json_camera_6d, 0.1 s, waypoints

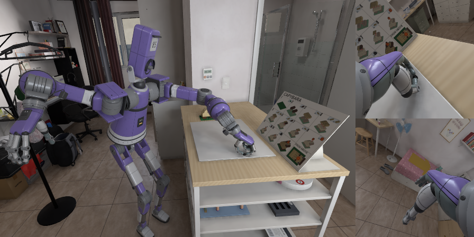R -464 105 581, 6 93 37, -7 38 -92, 96, tips 15 -12 123, 21 106 124, 4 106 125, -13 107 122. L 354 192 919, 6 92 38, -96 -4 27, 3, tips 18 -32 106, 18 -58 108, 6 -44 72, -10 -40 64. Base. Camera 553, -6 -92 -38
{"right": {"position": [-0.464, 0.105, 0.581], "rotation": [0.996, -0.030, -0.086, -0.068, 0.375, -0.924], "gripper": 0.096, "thumb": [0.015, -0.012, 0.123], "index": [0.021, 0.106, 0.124], "middle": [0.004, 0.106, 0.125], "ring": [-0.013, 0.107, 0.122]}, "left": {"position": [0.354, 0.192, 0.919], "rotation": [-0.263, 0.380, -0.887, -0.963, -0.042, 0.268], "gripper": 0.003, "thumb": [0.018, -0.032, 0.106], "index": [0.018, -0.058, 0.108], "middle": [0.006, -0.044, 0.072], "ring": [-0.010, -0.040, 0.064]}, "base": [0.000, 0.000, 0.000]}

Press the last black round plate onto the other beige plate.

{"right": {"position": [-0.464, 0.106, 0.581], "rotation": [0.996, -0.029, -0.082, -0.065, 0.378, -0.923], "gripper": 0.096, "thumb": [0.015, -0.012, 0.123], "index": [0.021, 0.106, 0.124], "middle": [0.004, 0.106, 0.125], "ring": [-0.013, 0.107, 0.122]}, "left": {"position": [0.355, 0.193, 0.919], "rotation": [-0.267, 0.375, -0.888, -0.962, -0.044, 0.270], "gripper": 0.000, "thumb": [0.019, -0.037, 0.104], "index": [0.020, -0.052, 0.105], "middle": [0.006, -0.043, 0.070], "ring": [-0.010, -0.040, 0.061]}, "base": [0.000, 0.000, 0.000]}
